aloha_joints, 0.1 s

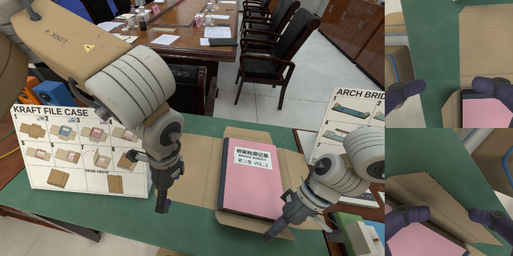R joints 96 36 -117 118 -53 13 35, 248 -168 53, -31 29 -90, -65 63 43, 42, tips 0 -29 130, 0 30 131. L joints 114 10 -100 129 -71 13 29, 258 104 159, -1 -2 -100, 100 -1 -1, 52, tips 0 34 133, 0 -34 133. Torso joints 496. Base. Head 13 46. Camera 100 17 567, 68 15 -72, 22 -98 0
[1.986, 0.179, -1.739, 2.247, -1.231, 0.234, 0.500, 0.41, 0.000, 0.034, 0.133, 0.000, -0.034, 0.133, 1.675, 0.627, -2.046, 2.068, -0.918, 0.228, 0.607, 0.33, 0.000, -0.029, 0.130, 0.000, 0.030, 0.131, 0.496, 0.000, 0.000, 0.000, 0.219, 0.800]

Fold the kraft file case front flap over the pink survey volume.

[1.987, 0.178, -1.738, 2.247, -1.232, 0.235, 0.501, 0.41, 0.000, 0.035, 0.133, 0.000, -0.034, 0.133, 1.667, 0.646, -2.043, 2.014, -0.906, 0.296, 0.556, 0.21, 0.000, -0.029, 0.130, 0.000, 0.023, 0.129, 0.496, 0.000, 0.000, 0.000, 0.217, 0.799]
